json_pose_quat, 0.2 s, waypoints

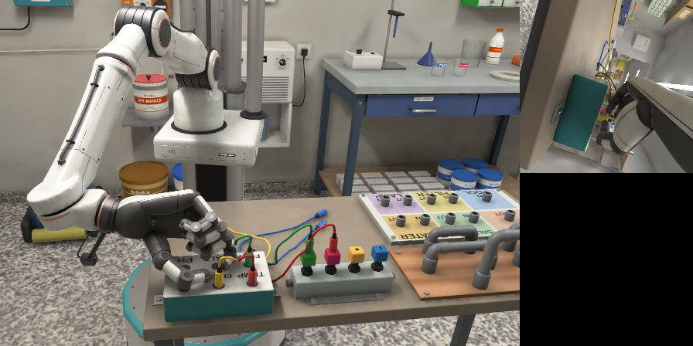R 768 184 78, 59 75 -31, -77 63 6, 7, tips 24 47 154, 25 89 157, 9 62 105, -14 57 93, -30 55 85. Base. Camera 1348 288 547, -90 -7 -43, -9 100 3
{"arm": {"position": [0.768, 0.184, 0.078], "rotation": [0.519, -0.330, 0.739, 0.275], "gripper": 0.007, "thumb": [0.024, 0.047, 0.154], "index": [0.025, 0.089, 0.157], "middle": [0.009, 0.062, 0.105], "ring": [-0.014, 0.057, 0.093], "little": [-0.030, 0.055, 0.085]}, "base": [0.000, 0.000, 0.000]}

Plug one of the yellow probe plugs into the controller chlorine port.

{"arm": {"position": [0.745, 0.161, 0.090], "rotation": [0.510, -0.330, 0.745, 0.274], "thumb": [0.024, 0.046, 0.155], "index": [0.024, 0.087, 0.157], "little": [-0.030, 0.056, 0.084]}}
